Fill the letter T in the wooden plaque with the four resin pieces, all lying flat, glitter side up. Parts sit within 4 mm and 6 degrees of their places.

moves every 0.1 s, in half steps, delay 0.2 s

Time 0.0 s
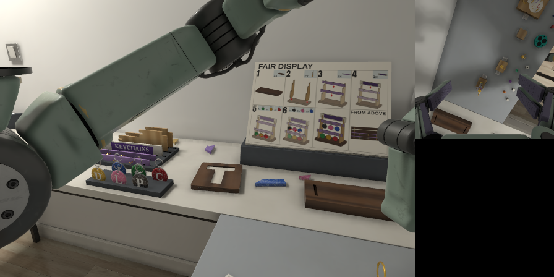C517 R543526281505600495401505490120e504496362

hold
B501502501
B505506504
B511513509
B516520514
B521527518
B525532521
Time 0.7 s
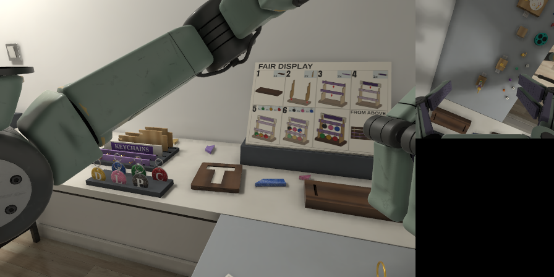C517 R542526284505600496401505489120e502496365

B529536524
B531540526
B533543528
B534544529
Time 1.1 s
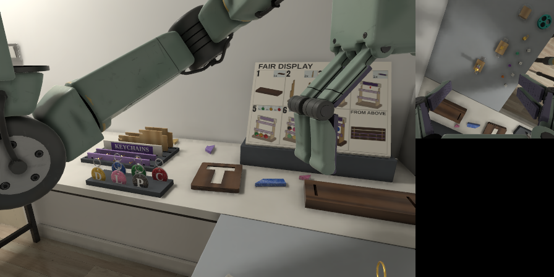C517 R537526309506600496402505483120e493496387

B535544530
B533543529
B532541528
B529537525
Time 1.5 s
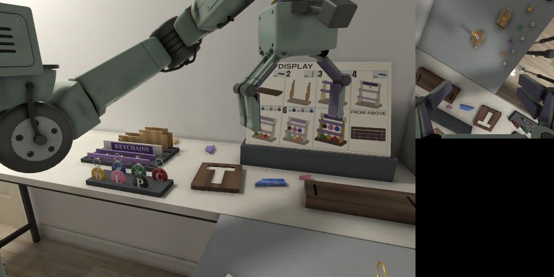C517 R529526338506600496403505476120e477496415

B526533522
B521527518
B517522514
B512516510
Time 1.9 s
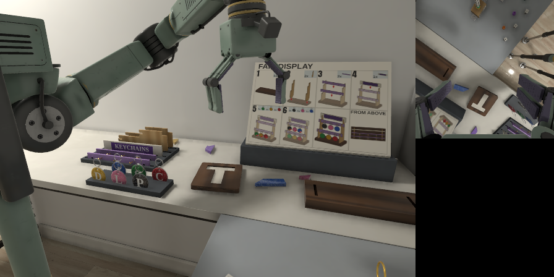C517 R516526371506600497405505468120e461496440

B507509506
hold
hold
hold
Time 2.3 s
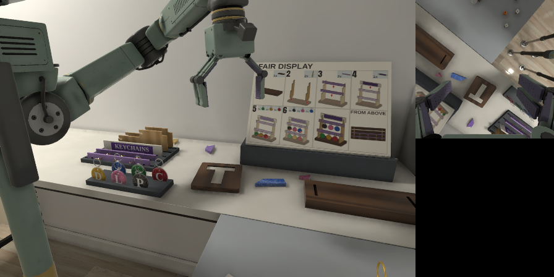C517 R511526382506600497406505465120e453496450

hold
hold
R509506504500494496460
R520514512499488489460
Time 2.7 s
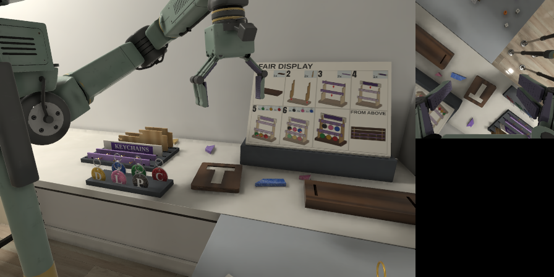C517 R511526383506600497406505465120e453496450

R538528525499476480460
R557540536499464471460
R581556550496450462460
R598568562493440456460
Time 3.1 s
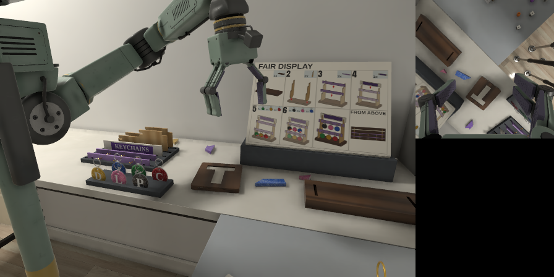C517 R517531386516599498413514453104e451497452

R610578571487434457460e485546528
R616582575480432463460e502558521
R617584576475430475464
R614586575472432490500
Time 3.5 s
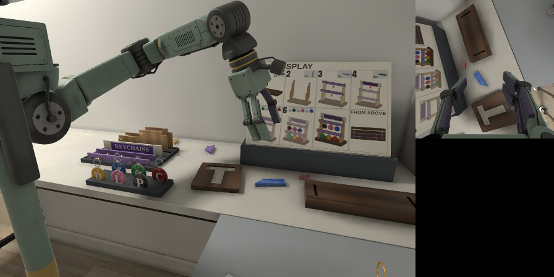C517 R537545399543590505447530421068e446503458

R607586570471436506500
R599588563474440518500
R579582551476450531500
R558574537480462540500
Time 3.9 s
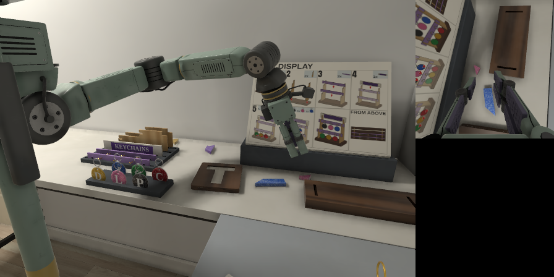C517 R560563414542591508490514401036e455515456

R536564526485474544500
R521554514488484542500
R509538504492492531500
R502522499496496518500
